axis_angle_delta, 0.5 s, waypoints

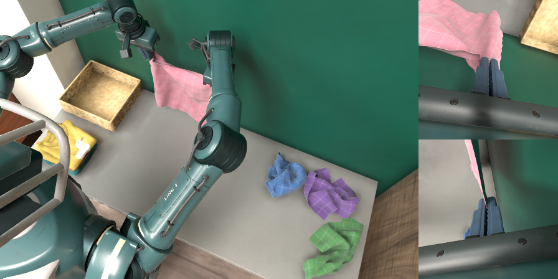R 606 -203 1092, 20 4 -98, 98 1 20, 2. L 601 26 1110, 21 -10 -97, 1 99 -10, 2. Base. Camera -14 -397 1911, 46 15 -88, 39 -92 5

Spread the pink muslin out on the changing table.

right position: 0.0 0.0 0.0; gripper: 0.0
left gripper: 0.0
base: 0.0 0.0 0.0
